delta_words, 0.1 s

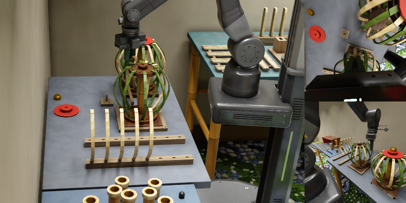R -46 784 1806, 0 100 -1, 85 1 52, 10. Base. Camera 1742, 3 46 89, 100 -5 0

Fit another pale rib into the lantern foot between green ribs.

R right 3 down 1 near 4 tipaway 0 close 10 B500500500
